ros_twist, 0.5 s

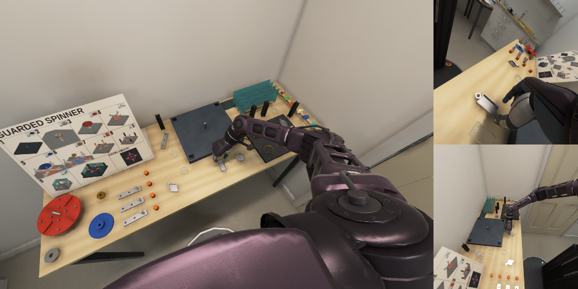R 434 -153 888, 0 0 -100, -11 99 0, 16, tips 13 20 105, 13 59 106, 5 36 63, -8 34 56, -18 33 50. Base. Camera 116 -26 1552, 50 -17 -85, -33 -95 0

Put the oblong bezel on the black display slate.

twist: {linear: {x: -0.034, y: 0.002, z: -0.034}, angular: {x: -0.01, y: 0.01, z: -0.06}}
gripper: {position: 0.015}
thumb: {thumb_x: 0.000, thumb_y: 0.000, thumb_z: 0.000}
index: {index_x: 0.000, index_y: 0.000, index_z: 0.000}
middle: {middle_x: 0.000, middle_y: 0.000, middle_z: 0.000}
ring: {ring_x: 0.000, ring_y: 0.000, ring_z: 0.000}
little: {little_x: 0.000, little_y: 0.000, little_z: 0.000}
cmd_vel: {linear: {x: 0.000, y: 0.000}, angular: {z: 0.000}}
